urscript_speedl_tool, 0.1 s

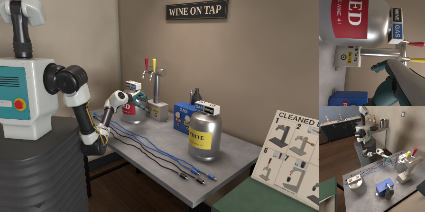R -74 448 1358, 84 51 19, -4 -29 96, 96, tips 15 -11 124, 23 102 126, 6 104 125, -10 40 66, -21 39 60. Base. Camera 1363, 0 32 95, 100 -1 0

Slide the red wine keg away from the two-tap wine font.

speedl(in_tool([0.041, 0.049, 0.024, 0.15, 0.80, 0.54]), a=5)
rq_move(0)
set_thumb([0.000, 0.000, 0.000])
set_index([0.000, 0.000, 0.000])
set_middle([0.000, 0.000, 0.000])
set_ring([0.000, 0.000, 0.000])
set_little([0.000, 0.000, 0.000])
set_base([0.000, 0.000, 0.00])
